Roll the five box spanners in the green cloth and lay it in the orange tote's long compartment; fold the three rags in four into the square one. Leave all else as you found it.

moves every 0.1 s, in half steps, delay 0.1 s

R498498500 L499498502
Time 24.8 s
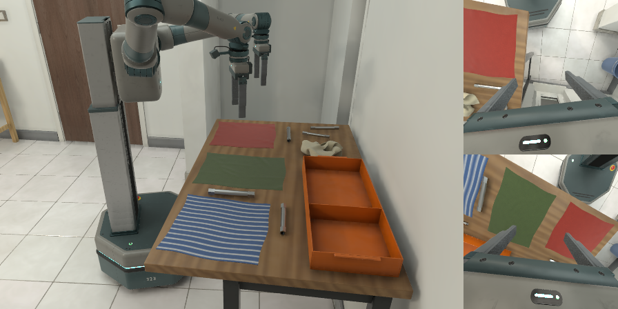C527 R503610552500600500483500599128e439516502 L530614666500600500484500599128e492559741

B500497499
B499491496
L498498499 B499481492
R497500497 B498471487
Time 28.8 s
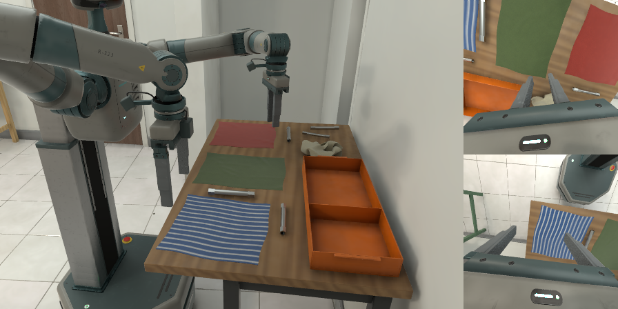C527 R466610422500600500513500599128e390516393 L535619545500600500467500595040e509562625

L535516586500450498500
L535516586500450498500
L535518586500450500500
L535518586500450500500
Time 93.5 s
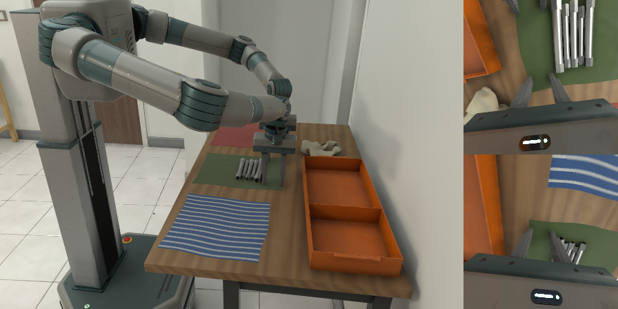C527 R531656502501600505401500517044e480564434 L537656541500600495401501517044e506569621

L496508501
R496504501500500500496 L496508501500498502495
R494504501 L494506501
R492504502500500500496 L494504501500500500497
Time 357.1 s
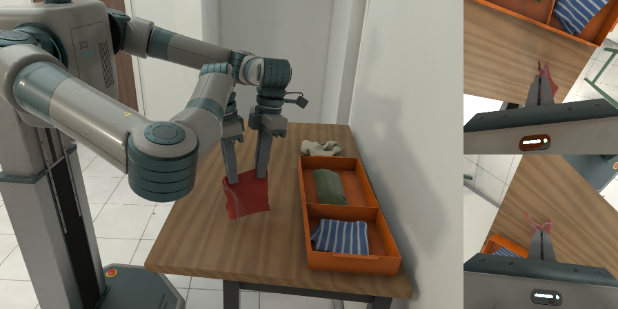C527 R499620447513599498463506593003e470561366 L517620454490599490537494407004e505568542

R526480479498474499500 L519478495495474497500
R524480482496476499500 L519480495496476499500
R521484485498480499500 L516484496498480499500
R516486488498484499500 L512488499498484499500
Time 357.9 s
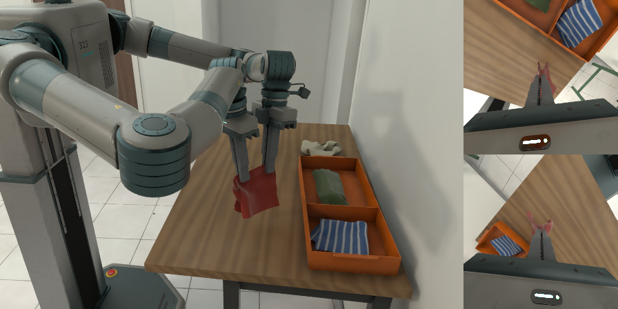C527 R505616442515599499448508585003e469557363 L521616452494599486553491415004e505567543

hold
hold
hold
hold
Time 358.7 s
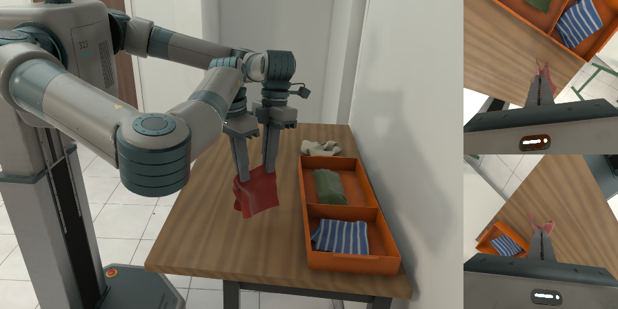C527 R505616442515599499448508585003e469557363 L521616452494599486553491416004e505567543

hold
hold
hold
hold
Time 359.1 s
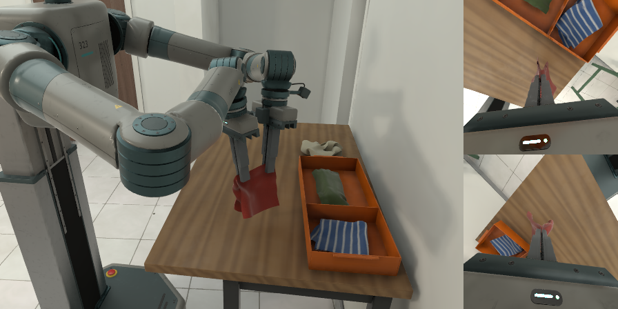C527 R505616442515599499448508585003e469557363 L521616452494599486553491416004e505567543

hold
hold
hold
hold
hold
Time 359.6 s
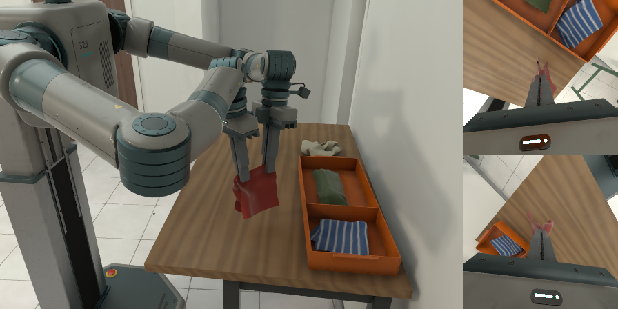C527 R505616442515599499448508585003e469557363 L521616452494599486553491416004e505567543

hold
hold
R506498499498494499500 L504496501500496498500
R515498492495490497500 L512494499497490497500
R529496485493484496500 L523492494495484495500
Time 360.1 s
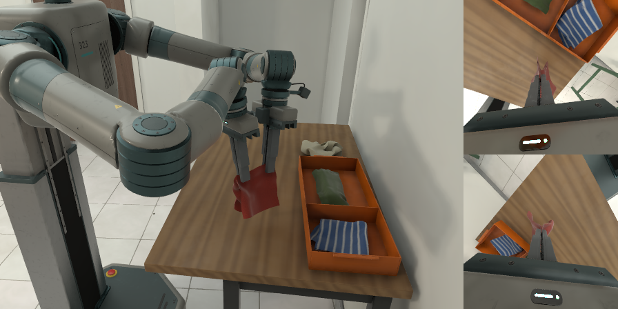C527 R506616442515599499446509583003e469557363 L522616452494599486554491416004e505567543

R540494480490480494500 L533492492492480494500
R552490475490474492500 L542492488490474492500
R559490472487472491500 L546490487489472490500
R562488469487470489500 L550488486489468488500
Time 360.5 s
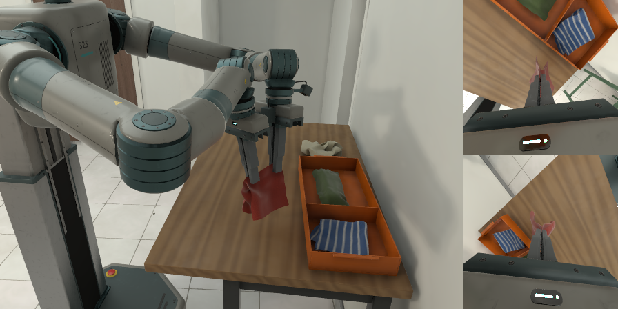C527 R513615438519598496436515576003e469555363 L527615450500598481563485424004e505567543

R564488468489468488500 L550488486489468488500
R566488468489468488500 L552488484489468486500
R566488468489468488500e496482491 L552488484489468488500
R566488468489468486500e496480491 L552488484489468486500
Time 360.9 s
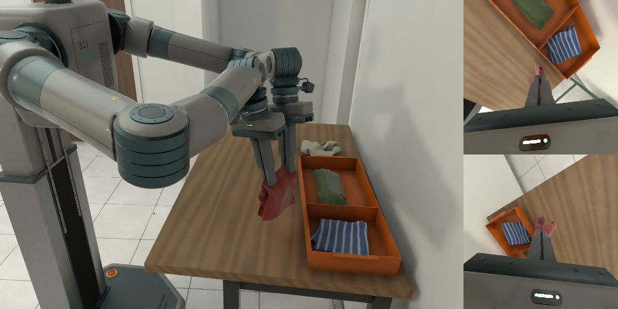C527 R524614433525597494426523563003e469553362 L536614447510597476574477437004e505567543

R567488470490468486500 L552488484490468486500
R569490471490470486500 L552490484490468486500
R573490470492470485500 L555490483492470485500
R575492472492472485500 L560492484492472485500
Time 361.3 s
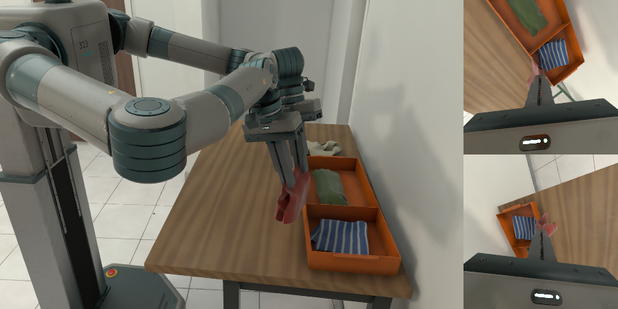C527 R534612429532594494418531548003e468550360 L544612444520594474582469452004e505567541

R580492473492472483500 L562492483492472485500
R582494474492474483500 L566494484492474485500
R585494476494476483500 L569494486494474483500
R587496477494478483500 L574496484494476483500
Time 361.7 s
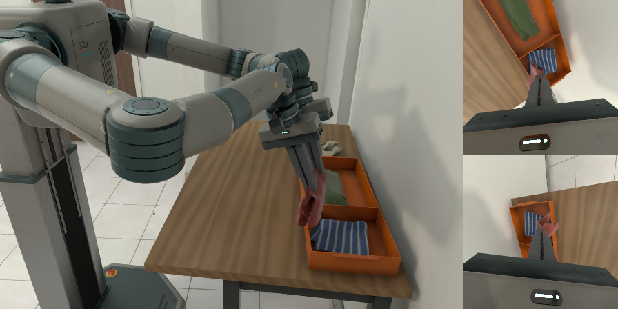C527 R547612424540591496415539535003e468550360 L554612441531592474585461465004e505566537

R589498479494478483500 L577498486494478483500
R592500480494480483500e512504516 L581500485494480483500
R594500480496480482500 L581500487496480482500
R596500481496482482500 L584502488496482482500
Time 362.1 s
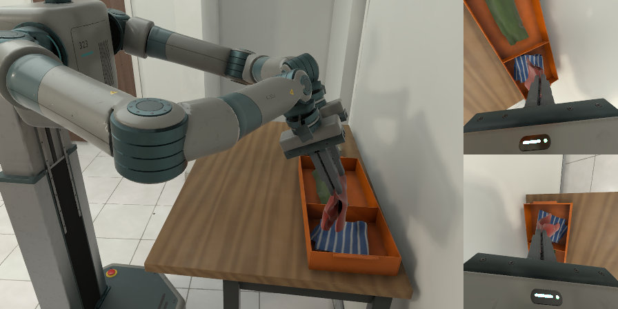C527 R562612421548588499415547524003e469551361 L567612438541588476585453476004e505566532

R594500480496482482500 L581500487496482482500
R590502481496484484500 L577500488496484484500
R583500484496484484500 L569500490497484486500
R567500488497488486500 L558500492497486488500
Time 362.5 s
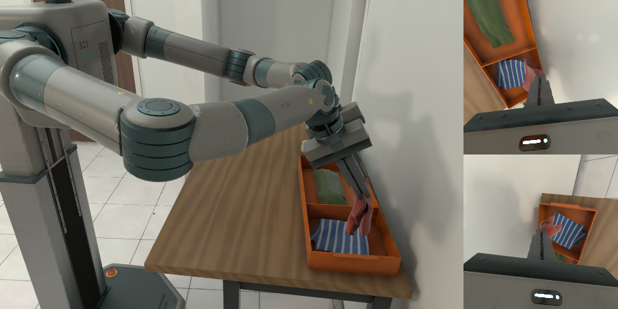C527 R576613418554584502417553515003e471552365 L580612436550584478583447484004e504564525

R551498490497490488500 L544498496498490490500
R532498495 L526498498500494492500
L513496501
hold
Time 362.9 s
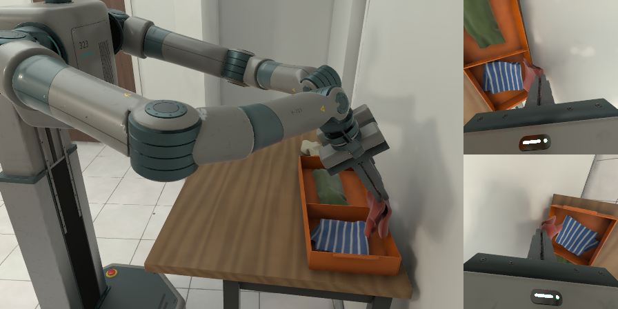C527 R583613416558581504419557511003e472553367 L585613435554582480581443488004e503564520

hold
hold
hold
hold
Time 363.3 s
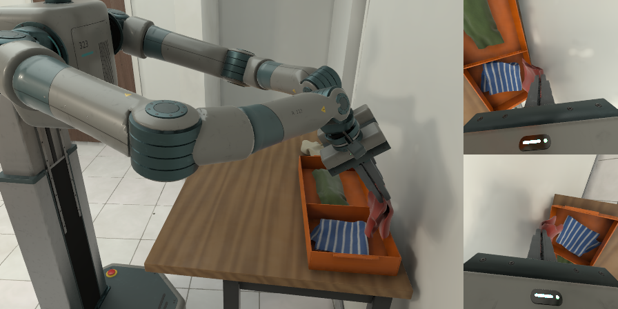C527 R583613416558581504419558511003e472553367 L586613435555581480581443488004e503564520

hold
hold
hold
hold
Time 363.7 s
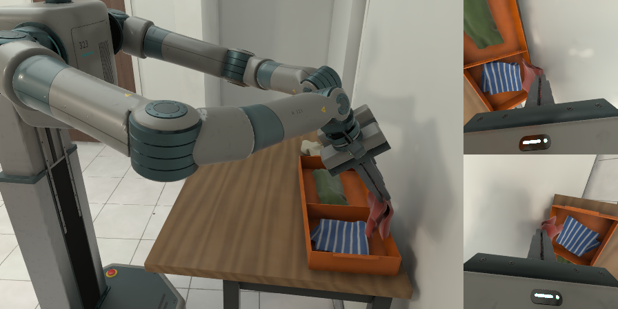C527 R583613416558581504419558511003e472553367 L586613435555581480581443488004e503564520

hold
hold
hold
hold
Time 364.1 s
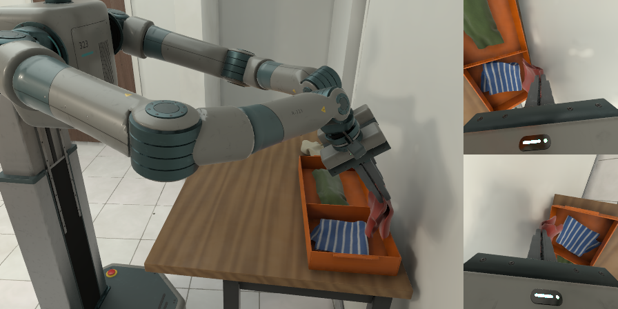C527 R583613416558581504419558511003e472553367 L586613435555581480581443488004e503563520

hold
R502496500500498498500 L501498504498496499500
R510494498 L507496502497494497500
R519494495501494496500 L513496501497492497500
R527494493501492494500 L520496497499490494500
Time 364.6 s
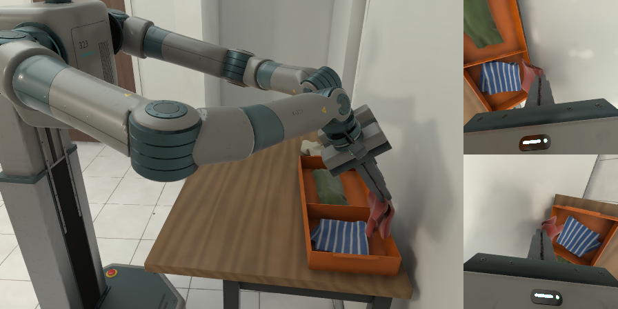C527 R584612416559581505419558510003e473553367 L587613434556581481581442491004e503564519

R533500492500490492500 L526500496501488494500
R535508492498488492500 L526508496500488492500
R527524493 L520522497501490494500
R518538496499494496500e509522519 L510538500
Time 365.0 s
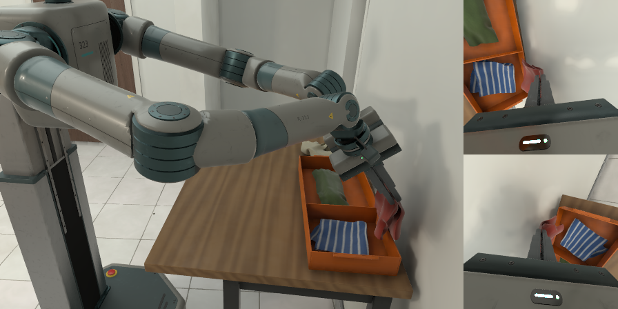C527 R590614415561579509421561505003e473555368 L591614433560579484579439495004e501563514

R506546501e506524515 L505548503
R500548500 L499548504
R498540500 L497540503
R498530500 L495532503
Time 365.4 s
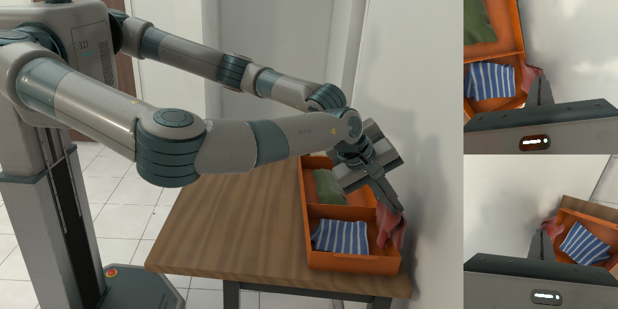C527 R591621415561578509421561504003e473558370 L592621433560578485579439496004e499566512

R498518500
L497508505
hold
L497498505
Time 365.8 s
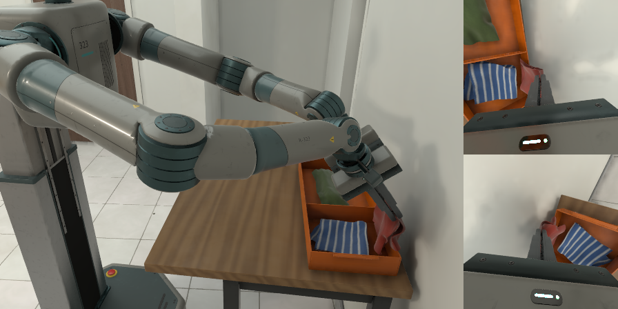C527 R591624415562578509421562504003e473560370 L592624433560578485579439496004e499567511

hold
hold
hold
hold
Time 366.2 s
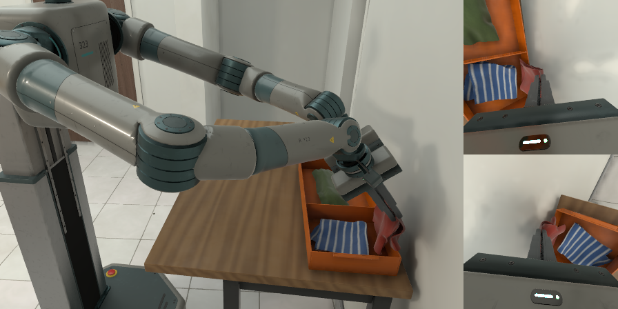C527 R591624415562578509421561504003e473560370 L592624433560578485579439496004e499568511

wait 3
R496498501 L497498505
R492502502 L493502506
R488508503 L487508507500500498500
R480514503 L479516507
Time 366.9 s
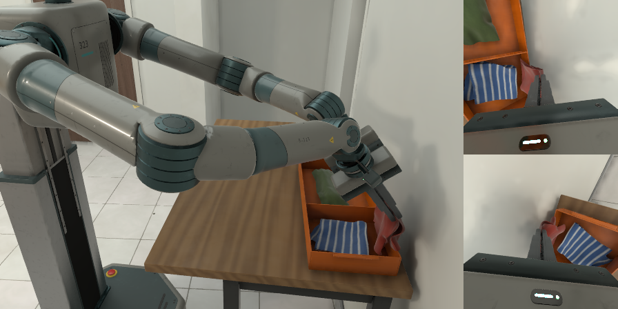C527 R591624415562578509421561504003e473560370 L592624433560578485579439496004e499568512

R472520503498502499500 L471520509500502498500
R462522505 L463522509500502500500
R454522507498504500500 L457522510500504500500
R450522506499506502500 L453522511500504502500
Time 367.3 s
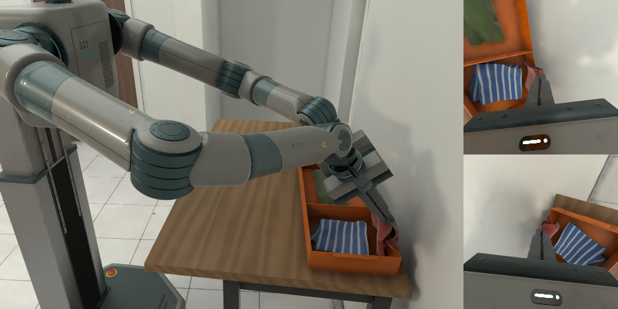C527 R586628415562578508422562505003e471562367 L587628434561578484578438495004e499572517

R448524506 L451524510500504502500
R450526508499504504500 L453526511501504504500
R450526506499504504500 L453526511501504504500
R454528505499504506500 L455528511499504506500
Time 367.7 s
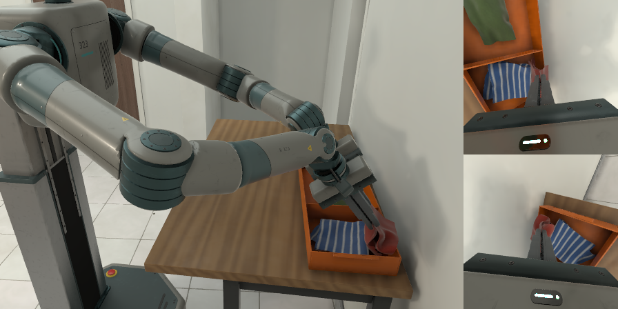C527 R579632416561579507421561506003e468565364 L580632435559579483579439493004e499577522

R454530507500504508500 L457530510500502508500
R456530506500504508500 L459530510500502510500
R456530506500504508500e495506497 L459530510502502510500
R458528504500504510500 L459530510502502510500
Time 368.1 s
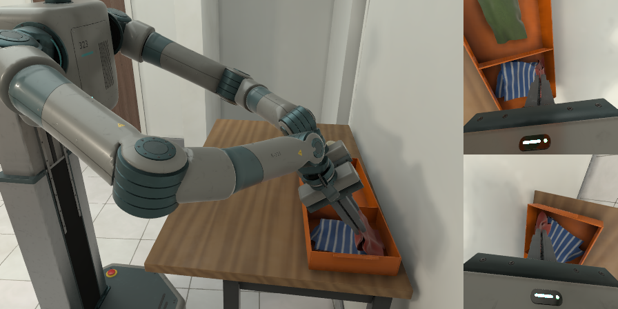C527 R572637417558581506419557508003e466567362 L574637436555581482581443492004e499580525

R458528506500504510500 L459528510502502510500
R460528505501502512500 L461528509500502510500
R460528505501502512500 L463528509501502512500
R462528505501502512500 L463528509501502514500
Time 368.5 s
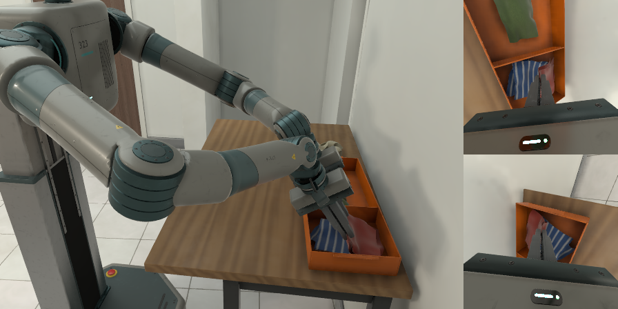C527 R566641418553584506416553510003e465567362 L568642437551584482584447490004e498583527

R462526505501502514500 L465526508501502514500
R462526505501502514500 L465524508501502514500
R464524504500502516500 L467522508502502516500
R466522504499502515500 L467522508501502514500
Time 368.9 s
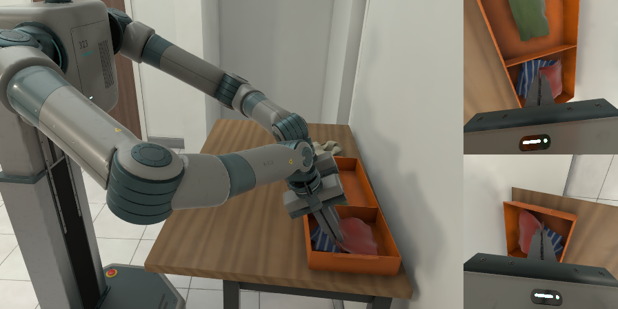C527 R561646419547588506412546511003e464568361 L563646437544588481588453489004e497584527

R470520503501502514500 L471520507503500514500
R476516502501502512500 L475518506503500512500
R480512503 L481512505502500510500
R488506501499502506500 L487506505
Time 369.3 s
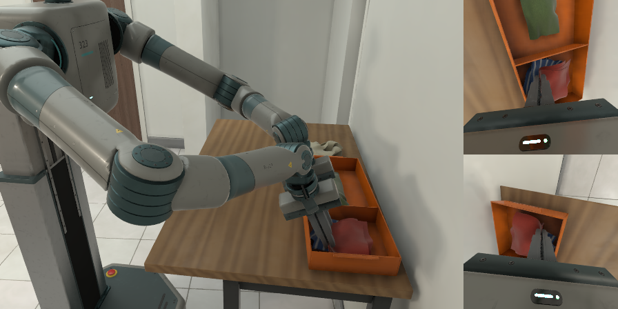C527 R557649419541591507409541512003e465569362 L560649438539591482590459488004e496585527

hold
hold
hold
hold
hold
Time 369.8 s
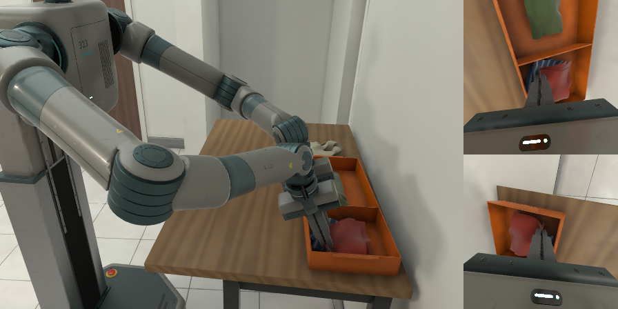C527 R556649420540591506409539513003e465569362 L559649438537591482591460488004e496586527

R496498501500500500512 L497498503500500500511
hold
hold
R499496502 L496498501
hold
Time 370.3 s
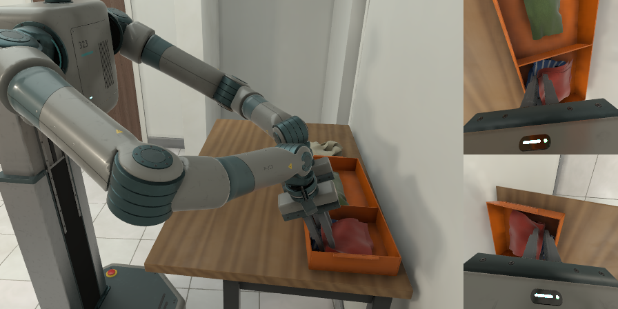C527 R556650419540591507409539513015e464569362 L559650438537591483591460488015e496586527

hold
R497494503 L497494503
R494486501 L493486504
R488476501 L489476507e508488506
R484464500 L483464508
R477452499 L480452511
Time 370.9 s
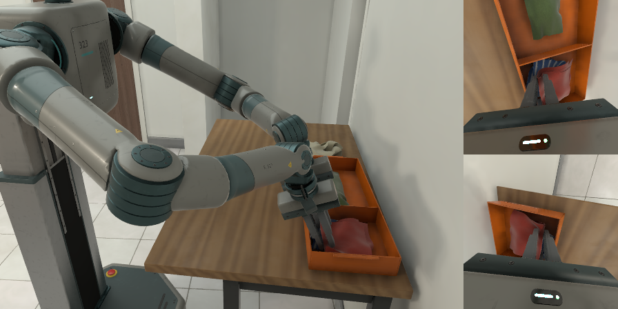C527 R555648419540591506409539513015e464568360 L558648438537591482591460488015e497585528

R473440498 L475440514
R468428497498500500507 L471428515500500500507
R464420496 L465420517
R464418496500500500506e490458476 L465420519500500502506
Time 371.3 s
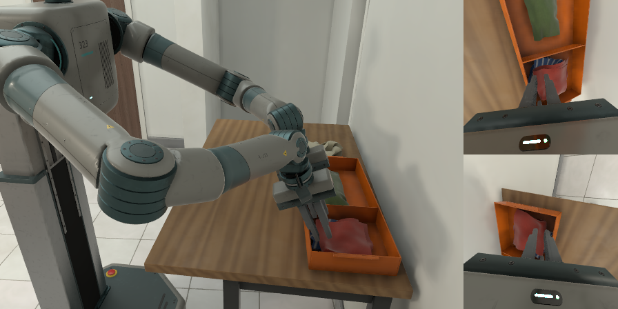C527 R551639418541591506409540512022e462563356 L554639440538591482591460488022e499581532

R466426496e488456474 L467426518
R473442498e492470483 L477442514
R482464500e499482494 L484464510
L493482506500500500500
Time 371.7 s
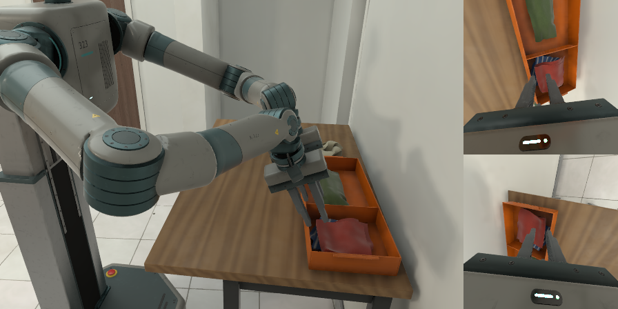C527 R547628418541591506409540513028e460558353 L550628442537591482591461488028e501578535

L497492503
hold
hold
hold
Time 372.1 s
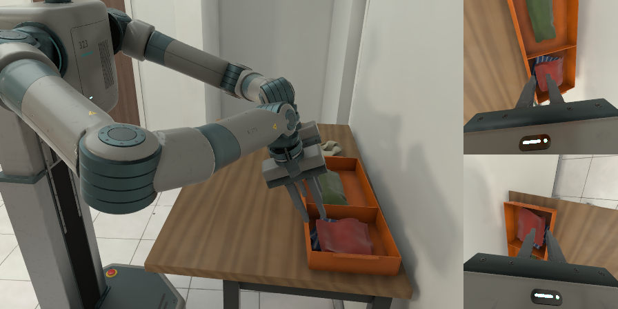C527 R546627418540591506409539513028e459557352 L549627442537591482591461488028e501578535

hold
R495494503500500502512 L500496516502504500500
R489492507503498503500 L502494533504506501500
R482486510505498505500 L503490557506512501500
R475482516507496504500 L504488575511516502500
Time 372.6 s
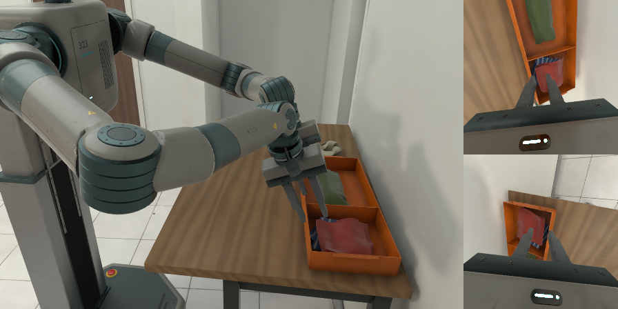C527 R545626418539592508408538513040e459557352 L550626446537592483591461484028e502577538

R469478518510496506500 L506484595513520501500
R463476519512496507500 L507484607515524503500
R462474521514496507500 L507484614515526505500e507472591
R460474524514496507500 L509484617515526505500
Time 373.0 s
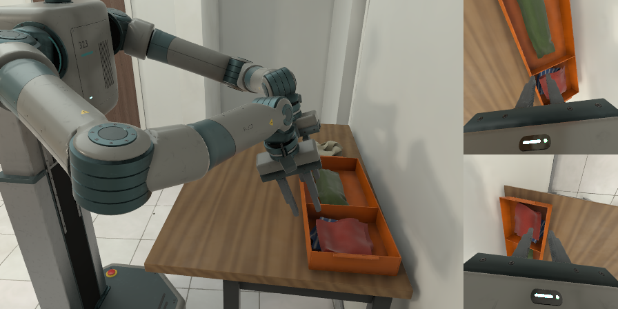C527 R540623421536592514407534513040e457556350 L551624461534593486588463471028e503574551

R462474523514496507500 L511484617515526505500
R463474525514494507500 L513486616515528503500
R463476527514494509500 L515490616513528503500
R464478531514496509500 L517494615513530503500
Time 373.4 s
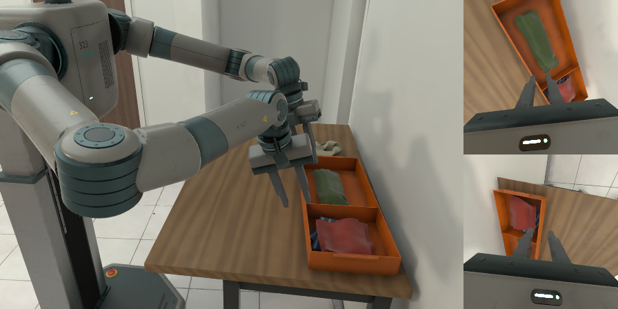C527 R534619424532592522405530513040e454555347 L553622479530595488583468455028e503570566

R467478533514496507500 L521498614514530505500
R469480534514496507500 L523500614514530505500
R470482536514496507500 L525502613513530503500
R472484538516496506500 L527504613513530503500
